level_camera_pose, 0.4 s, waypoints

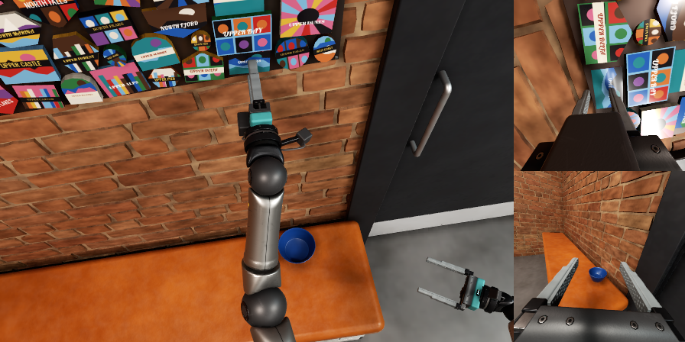R 352 1173 276, -90 7 43, 43 -3 90, 80. L -75 618 559, -11 -8 99, 14 -99 -7, 36. Camera 2045, -9 88 47, 99 11 0
R588793319410507543543497590080 L481655390489492599514401493036

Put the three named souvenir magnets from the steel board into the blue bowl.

L481656391488493599514401494036
